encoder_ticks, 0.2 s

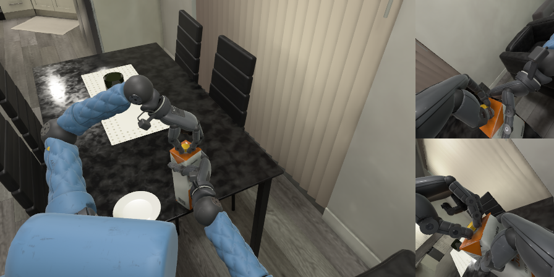R joints 96 -22 -83 73 -154 23 -43, 458 413 927, -38 91 -13, 92 38 -4, 52, tips 12 12 125, 27 80 124, 6 81 125, -16 88 121. L joints 24 96 34 120 105 -85 20, 467 385 986, 0 0 -100, -96 28 0, 9, tips 22 -33 122, 24 -54 123, 6 -63 124, -14 -42 56. Torso joints 128. Camera 213 -240 1578, 35 68 -64, 89 -46 -1
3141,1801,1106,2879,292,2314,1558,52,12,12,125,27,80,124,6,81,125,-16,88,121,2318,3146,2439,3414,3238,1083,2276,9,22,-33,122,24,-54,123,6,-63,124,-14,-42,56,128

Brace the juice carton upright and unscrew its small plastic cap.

3119,1803,1114,2884,255,2326,1560,37,19,46,121,25,57,120,6,70,122,-14,81,121,2319,3147,2437,3414,3231,1076,2286,0,29,-69,103,23,-39,115,6,-39,112,-13,-42,57,128
